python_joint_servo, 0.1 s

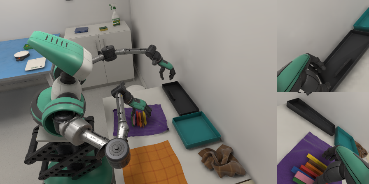R joints 100 51 -75 136 53 -100 87, 478 -110 47, -1 0 -100, 99 -15 -1, 76, tips 15 2 126, 21 92 126, 4 94 125, -12 95 122, -28 96 107. L joints 115 30 -80 75 72 -70 31, 719 93 119, 0 0 -100, -96 27 0, 36, tips 15 -21 124, 21 -72 125, 4 -72 125, -13 -73 122, -28 -75 110. Torso joints 87. Base. Camera 333 -831 802, 15 77 -63, 97 -24 -5
right.servo_j([1.748, 0.882, -1.309, 2.380, 0.928, -1.744, 1.525])
right.gripper.move(0.076)
right.move_thumb(0.015, 0.002, 0.126)
right.move_index(0.021, 0.092, 0.126)
right.move_middle(0.004, 0.094, 0.125)
right.move_ring(-0.012, 0.095, 0.122)
right.move_little(-0.028, 0.096, 0.107)
left.servo_j([2.006, 0.527, -1.398, 1.315, 1.253, -1.226, 0.540])
left.gripper.move(0.036)
left.move_thumb(0.015, -0.021, 0.124)
left.move_index(0.021, -0.072, 0.125)
left.move_middle(0.004, -0.072, 0.125)
left.move_ring(-0.013, -0.073, 0.122)
left.move_little(-0.028, -0.075, 0.110)
torso.move(0.087)
base.move(0.000, 0.000, 0.000)

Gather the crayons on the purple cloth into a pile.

right.servo_j([1.749, 0.884, -1.305, 2.358, 0.927, -1.732, 1.505])
right.gripper.move(0.065)
right.move_thumb(0.015, 0.003, 0.124)
right.move_index(0.021, 0.082, 0.126)
right.move_middle(0.004, 0.082, 0.125)
right.move_ring(-0.012, 0.084, 0.122)
right.move_little(-0.028, 0.088, 0.110)
